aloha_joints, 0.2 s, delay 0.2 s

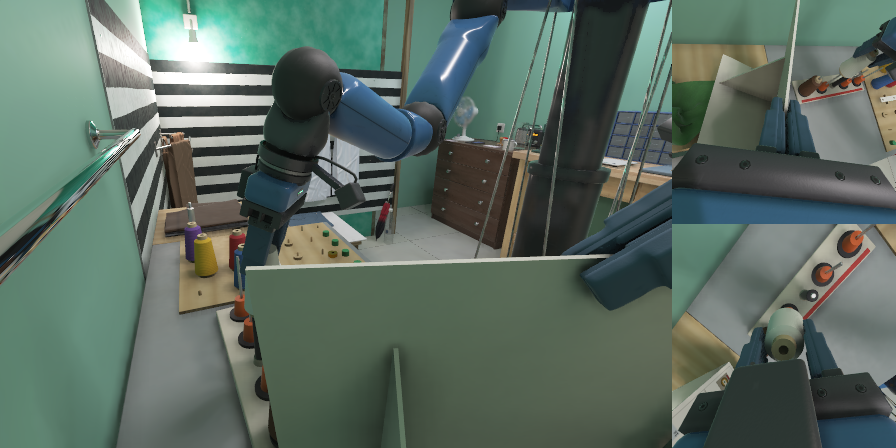R joints -6 44 65 -16 -101 62, 701 -209 239, 15 -26 -95, -87 -50 0, 44. L joints 5 39 85 40 -95 147, 711 133 353, 41 -60 -69, -70 -69 18, 7. Torso joints 760. Base. Camera 937 132 443, -70 -62 -36, -67 74 2
[0.095, 0.673, 1.479, 0.694, -1.653, 2.571, 0.07, -0.109, 0.763, 1.130, -0.283, -1.760, 1.087, 0.47, 0.760, 0.000, 0.000, 0.000]

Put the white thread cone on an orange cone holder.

[0.095, 0.673, 1.482, 0.694, -1.655, 2.572, 0.00, -0.108, 0.747, 1.108, -0.282, -1.723, 1.097, 0.37, 0.760, 0.000, 0.000, 0.000]
